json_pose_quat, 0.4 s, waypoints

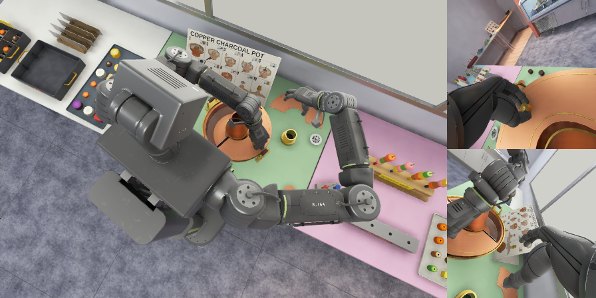R 497 -152 332, 1 9 -100, 12 99 9, 70, tips 13 -2 105, 20 80 106, 5 81 105, -8 34 55, -18 33 50. L 333 -110 193, 4 4 -100, 32 95 5, 11, tips 13 -26 104, 21 -50 105, 5 -50 105, -9 -36 47, -18 -35 43. Base. Camera 16 -204 1228, 20 17 -96, 63 -78 0
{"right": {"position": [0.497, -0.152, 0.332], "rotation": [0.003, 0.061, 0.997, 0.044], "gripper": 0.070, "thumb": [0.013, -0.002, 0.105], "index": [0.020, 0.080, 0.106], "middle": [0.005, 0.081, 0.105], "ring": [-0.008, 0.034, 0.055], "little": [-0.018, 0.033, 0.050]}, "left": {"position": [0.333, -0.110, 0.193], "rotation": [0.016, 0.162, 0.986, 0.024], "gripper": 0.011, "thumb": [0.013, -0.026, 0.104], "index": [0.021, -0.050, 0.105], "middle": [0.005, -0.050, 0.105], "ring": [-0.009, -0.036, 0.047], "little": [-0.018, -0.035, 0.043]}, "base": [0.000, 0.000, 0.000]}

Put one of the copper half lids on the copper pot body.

{"right": {"position": [0.496, -0.152, 0.332], "rotation": [0.003, 0.061, 0.997, 0.043], "gripper": 0.071, "index": [0.020, 0.081, 0.106]}, "left": {"position": [0.333, -0.104, 0.178], "rotation": [0.013, 0.162, 0.986, 0.038], "gripper": 0.000, "thumb": [0.014, -0.043, 0.099], "index": [0.019, -0.043, 0.103], "middle": [0.005, -0.043, 0.102], "ring": [-0.009, -0.035, 0.047]}}
